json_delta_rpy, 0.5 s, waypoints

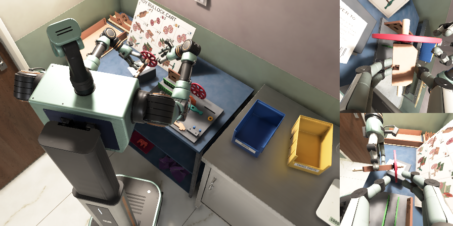R 626 -100 241, 25 73 -63, 96 -28 5, 24, tips 0 -21 145, 12 19 147, -12 19 147. L 592 0 181, -17 -78 -61, -13 -59 79, 42, tips 0 45 146, 12 -14 146, -12 -14 146. Base. Camera -459 -390 1367, 54 12 -83, 21 -98 0

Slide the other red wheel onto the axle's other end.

{"right": {"position": {"x": -46.3, "y": -182.3, "z": -56.6}, "rotation": {"roll": 2.8, "pitch": 0.7, "yaw": -6.6}, "grip": 0.22, "thumb": {"thumb_x": 0.0, "thumb_y": -1.7, "thumb_z": -0.1}, "index": {"index_x": 0.0, "index_y": 2.0, "index_z": 0.0}, "middle": {"middle_x": 0.0, "middle_y": 2.0, "middle_z": 0.0}}, "left": {"position": {"x": -0.4, "y": -1.3, "z": 0.5}, "grip": 0.21, "thumb": {"thumb_x": 0.0, "thumb_y": -23.5, "thumb_z": -3.8}, "index": {"index_x": 0.0, "index_y": 16.3, "index_z": -7.1}, "middle": {"middle_x": 0.0, "middle_y": 16.3, "middle_z": -7.0}}, "base": {"forward": -0.1, "left": -0.1, "turn_left": 0.0}}
